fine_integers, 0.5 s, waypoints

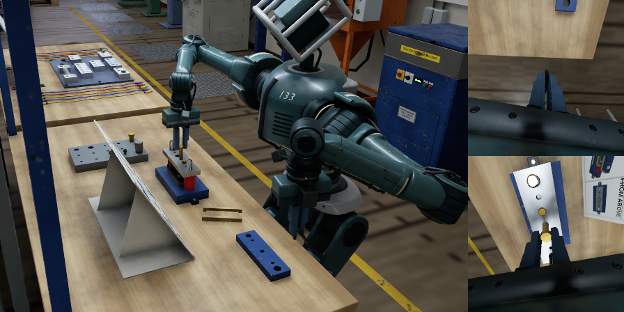R 308 -252 155, 2 0 -100, 100 3 2, 17. L 287 400 239, -1 -1 -100, -99 16 0, 5. Base. Camera 789 1099 809, -40 -81 -43, -90 43 4
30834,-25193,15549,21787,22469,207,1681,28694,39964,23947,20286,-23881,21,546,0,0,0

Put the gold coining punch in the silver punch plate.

30837,-25194,12887,21806,22482,198,0,28665,39979,23988,20288,-23883,21,0,-2,4,0
